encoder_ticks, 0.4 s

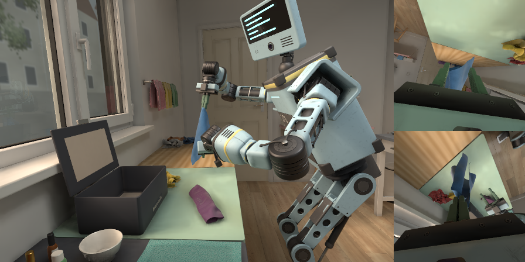R joints 121 29 -67 102 90 -101 7, 507 -91 343, 21 17 -96, -90 42 -12, 2. L joints 67 50 -52 112 96 -50 -42, 476 100 132, 14 -83 -53, 99 16 0, 46. Torso joints 408. Base. Camera 396 1146 389, 12 -98 -14, -99 -12 -5
3422,2378,1289,3206,3075,897,2125,2,2811,2613,1460,3321,3140,1483,1573,46,408,0,0,2048

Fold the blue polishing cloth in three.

3425,2378,1279,3194,3078,906,2308,0,2783,2641,1438,3402,3015,1580,1723,46,410,0,0,2048
